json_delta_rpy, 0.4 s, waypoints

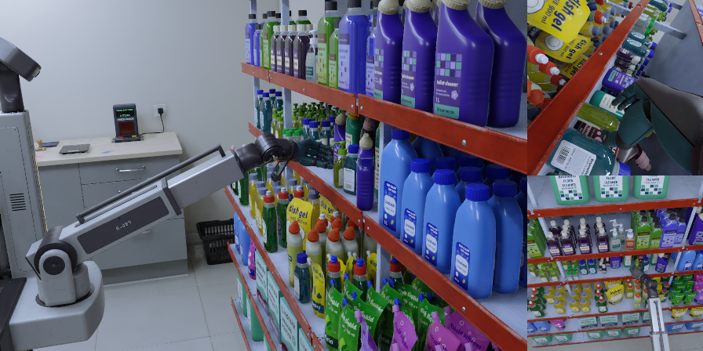R 873 51 405, 91 -24 -35, 25 97 0, 50, tips 15 15 122, 21 80 123, 4 80 123, -13 81 119, -28 82 106. Base. Camera 313 -1483 832, 22 94 -27, 97 -23 -4

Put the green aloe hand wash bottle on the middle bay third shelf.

{"arm": {"position": {"x": 48.7, "y": -6.4, "z": -5.1}, "rotation": {"roll": 0.2, "pitch": -0.3, "yaw": -1.8}, "thumb": {"thumb_x": 0.1, "thumb_y": -0.3, "thumb_z": 0.0}, "index": {"index_x": 0.0, "index_y": -0.3, "index_z": 0.0}, "middle": {"middle_x": 0.1, "middle_y": -0.5, "middle_z": 0.0}, "ring": {"ring_x": 0.0, "ring_y": -0.4, "ring_z": 0.0}, "little": {"little_x": 0.1, "little_y": -0.6, "little_z": 0.4}}, "base": {"forward": 0.1, "left": 0.0, "turn_left": 0.0}}
